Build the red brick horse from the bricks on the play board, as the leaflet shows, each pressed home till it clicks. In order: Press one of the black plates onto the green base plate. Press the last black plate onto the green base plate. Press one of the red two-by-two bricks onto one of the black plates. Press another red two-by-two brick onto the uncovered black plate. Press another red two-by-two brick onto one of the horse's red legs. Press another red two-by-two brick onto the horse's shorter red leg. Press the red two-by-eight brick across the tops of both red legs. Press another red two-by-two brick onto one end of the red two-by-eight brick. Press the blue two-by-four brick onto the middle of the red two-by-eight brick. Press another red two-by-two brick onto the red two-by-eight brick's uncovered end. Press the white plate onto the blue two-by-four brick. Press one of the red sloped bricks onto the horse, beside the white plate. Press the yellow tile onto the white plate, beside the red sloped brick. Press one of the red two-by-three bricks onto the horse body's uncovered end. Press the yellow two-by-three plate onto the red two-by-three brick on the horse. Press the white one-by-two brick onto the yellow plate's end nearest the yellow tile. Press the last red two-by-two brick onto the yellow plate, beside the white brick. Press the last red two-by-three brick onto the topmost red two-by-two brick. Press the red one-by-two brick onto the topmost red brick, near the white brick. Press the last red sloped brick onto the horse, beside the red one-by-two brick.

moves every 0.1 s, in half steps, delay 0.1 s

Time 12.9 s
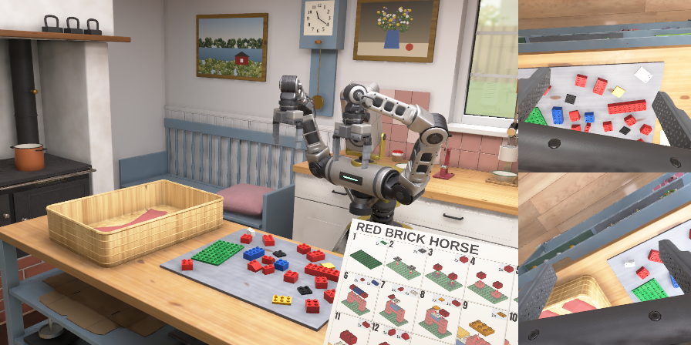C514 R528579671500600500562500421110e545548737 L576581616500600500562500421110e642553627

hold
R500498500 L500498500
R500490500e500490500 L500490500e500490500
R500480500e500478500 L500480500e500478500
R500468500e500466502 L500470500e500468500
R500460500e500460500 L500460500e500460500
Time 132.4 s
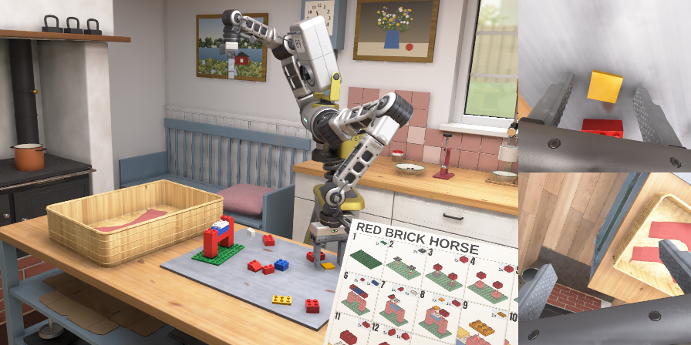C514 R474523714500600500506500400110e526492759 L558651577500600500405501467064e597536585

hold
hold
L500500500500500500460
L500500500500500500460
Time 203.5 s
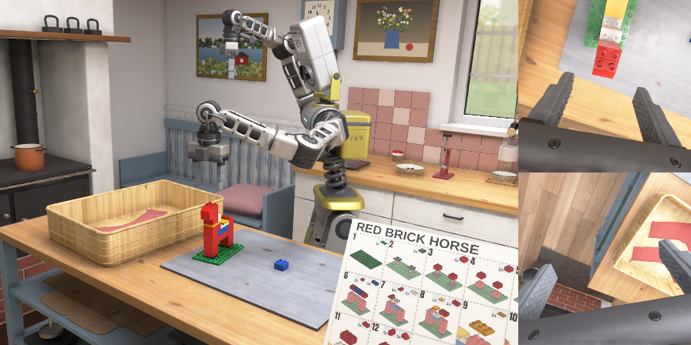C514 R474523714500600500506500400110e526492759 L468595582500600500590500456064e536565581

done
